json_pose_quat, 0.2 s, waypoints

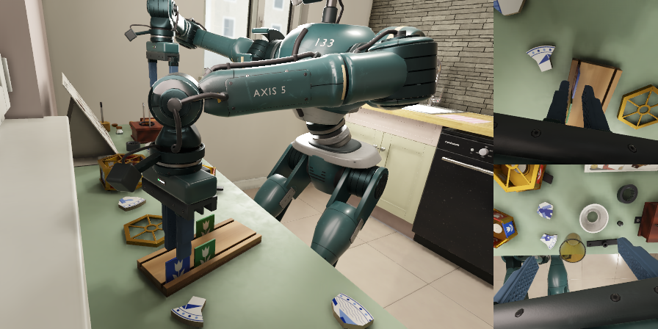R 354 -315 233, 0 0 -100, 0 -100 0, 110. L 596 191 73, 0 0 -100, 7 -100 0, 20. Base. Camera 784 520 339, -65 -68 -34, -74 67 8
{"right": {"position": [0.354, -0.315, 0.233], "rotation": [0.000, 1.000, 0.000, 0.000], "gripper": 0.110}, "left": {"position": [0.596, 0.191, 0.073], "rotation": [0.001, -0.999, -0.037, -0.002], "gripper": 0.020}, "base": [0.000, 0.000, 0.000]}

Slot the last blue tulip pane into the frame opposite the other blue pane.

{"left": {"position": [0.594, 0.190, 0.043], "rotation": [0.000, -0.999, -0.033, -0.003]}}
